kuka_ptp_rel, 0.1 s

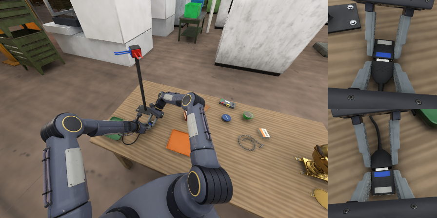R joints 18 76 18 49 -3 77 58, 574 -147 18, -29 60 -75, 90 43 0, 39. L joints -8 71 11 86 76 5 48, 557 -111 18, 31 -62 -72, -89 -45 1, 39. Torso joints 511. Base. Camera 47 -32 763, 62 -26 -74, -39 -92 0

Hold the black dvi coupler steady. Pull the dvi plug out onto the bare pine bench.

R: PTP_REL {A1 -0.03, A2 -0.06, A3 -0.01, A4 0.04, A5 0.01, A6 0.01, A7 0.04}
R: GRIP(29.6)
L: PTP_REL {A1 -3.45, A2 -0.27, A3 -5.62, A4 -0.71, A5 0.47, A6 5.36, A7 1.53}
L: GRIP(0.2)
